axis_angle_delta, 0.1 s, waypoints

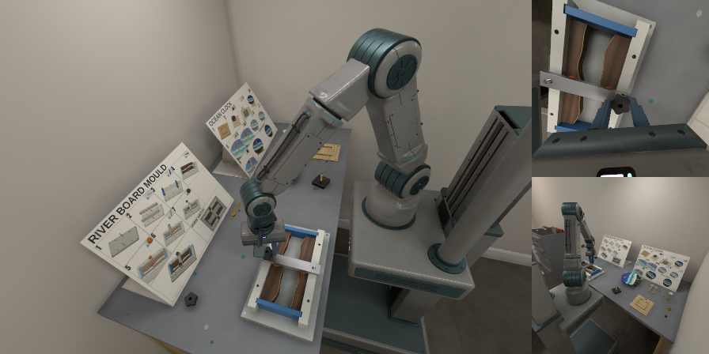R 404 265 92, 0 0 -100, 94 33 0, 33. Base. Camera 249 604 704, 27 -70 -66, -96 -28 -9

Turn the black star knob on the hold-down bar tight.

position: 0.1 -0.2 0.2; rotation: 0.00 0.00 -1.00 38.7; gripper: 2.4
base: 0.0 0.0 -0.1
